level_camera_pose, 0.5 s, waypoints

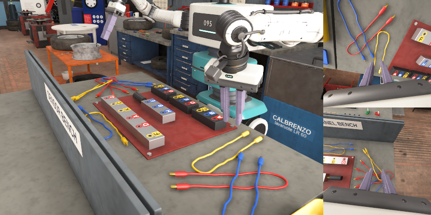R -275 205 1308, -40 89 -21, -46 0 89, 30. L 196 316 645, 17 95 27, -84 0 54, 23. Base. Camera 1342, 0 41 91, 100 -1 0
R431551577460589479454500589030 L549579411517595527416500554023 B500500500

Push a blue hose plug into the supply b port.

L558600413527571565408500539023
